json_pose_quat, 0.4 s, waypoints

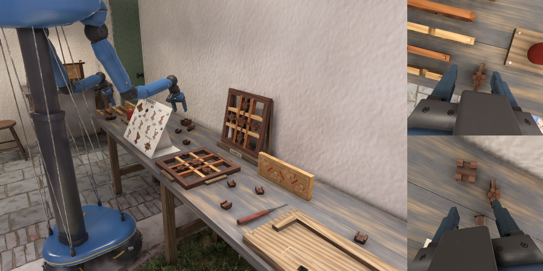R 591 -385 147, 34 -5 -94, 7 -99 8, 66. L 606 228 130, 34 -5 -94, -46 -88 -12, 64. Base. Camera -1133 -1377 714, 84 40 -36, 42 -91 -1
{"right": {"position": [0.591, -0.385, 0.147], "rotation": [0.035, 0.983, 0.043, 0.173], "gripper": 0.066}, "left": {"position": [0.606, 0.228, 0.130], "rotation": [0.019, -0.954, 0.242, -0.173], "gripper": 0.064}, "base": [0.000, 0.000, 0.000]}

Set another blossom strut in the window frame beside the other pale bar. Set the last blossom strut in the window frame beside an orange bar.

{"right": {"position": [0.618, -0.446, 0.064], "rotation": [0.004, 0.982, -0.013, 0.190]}, "left": {"position": [0.575, 0.237, 0.055], "rotation": [-0.045, -0.946, 0.272, -0.169]}}
